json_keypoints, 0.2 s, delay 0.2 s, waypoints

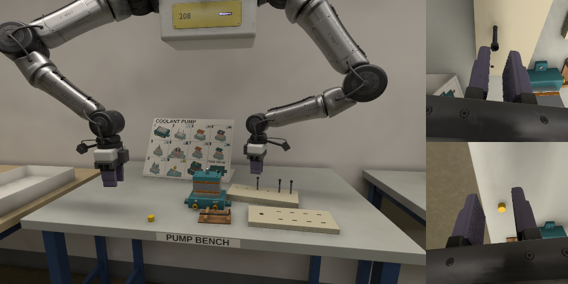R 219 -271 990, 0 0 -100, -100 -8 0, 34. L 7 171 967, 0 0 -100, 96 -29 0, 19. Base. Camera 817 111 1240, -97 -13 -21, -13 99 -1
{"right": {"points": [219.3, -271.2, 1110.0, 246.0, -269.0, 990.0, 192.3, -273.4, 990.0]}, "left": {"points": [7.0, 170.5, 1086.5, 25.4, 165.3, 966.5, -11.5, 176.3, 966.5]}, "base": [0.0, 0.0, 0.000]}

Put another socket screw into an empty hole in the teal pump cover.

{"right": {"points": [219.0, -270.7, 1110.8, 245.7, -269.0, 990.7, 192.0, -272.9, 990.8]}, "left": {"points": [4.3, 176.2, 1078.5, 23.1, 172.7, 958.5, -14.7, 180.2, 958.5]}}
